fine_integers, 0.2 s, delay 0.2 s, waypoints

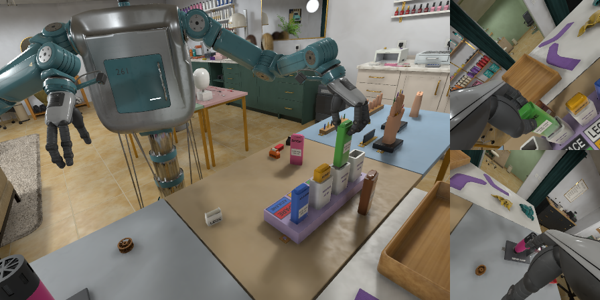R 462 -97 1100, 0 0 -100, 100 0 0, 96, tips 15 -12 123, 21 106 124, 4 106 125. L 448 603 1045, 0 0 -100, -86 -50 0, 19, tips 16 -30 124, 21 -64 126, 4 -64 125. Base. Camera 1006 220 1316, -89 7 -45, 12 99 -10
46228,-9704,110046,-22212,-22214,13,9600,1502,-1200,12308,2122,10561,12426,404,10631,12533,44770,60346,104461,-27221,15623,69,1863,1584,-3018,12422,2133,-6373,12554,383,-6389,12486,0,0,0

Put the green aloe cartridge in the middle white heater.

46230,-9721,110041,-22211,-22213,11,9600,1500,-1198,12309,2123,10560,12426,403,10630,12534,44731,60276,103141,-27255,15555,67,377,1754,-4650,11914,2090,-5262,12211,400,-5870,12288,-37,15,6
